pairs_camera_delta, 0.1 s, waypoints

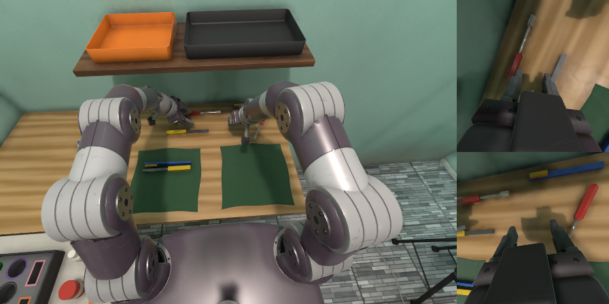R 45 -126 815, -16 -1 99, 98 -10 16, 70. L -166 -143 839, 37 12 92, 29 93 -24, 43. Base. Head -6 56. Camera 1430, 0 -56 -83

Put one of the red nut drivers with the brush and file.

R: position x=+5 y=-2 z=+2 rotation rx=-1.7 ry=+1.1 rz=-0.8 | L: position x=+1 y=+0 z=+0 | base forward=+0 left=+0 turn_left=+0.0 | head pan=+0.9 tilt=-0.3
